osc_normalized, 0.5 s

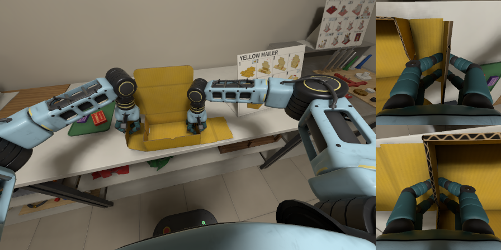R 488 -118 19, 0 -1 -100, 4 100 -1, 0, tips 19 -7 130, 19 5 129, -19 6 130, -19 -6 131. L 496 165 78, 0 20 -98, 2 98 20, 0, tips 19 16 129, 19 3 128, -19 3 128, -19 15 129. Base. Head -10 50. Camera 128 -13 503, 63 -12 -77, -18 -98 0

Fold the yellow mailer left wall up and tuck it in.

[0.000, 0.000, 0.000, 0.000, 0.000, 0.000, 1.00, 0.000, 0.000, 0.000, 0.000, 0.000, 0.000, 0.000, 0.000, 0.000, 0.000, 0.000, 0.000, -0.004, -0.140, 0.097, -0.046, 0.000, -0.005, 1.00, 0.000, 0.003, 0.006, 0.000, 0.003, -0.006, 0.000, 0.004, -0.007, 0.000, 0.000, 0.000, 0.000, 0.000, 0.000, 0.000, 0.000]
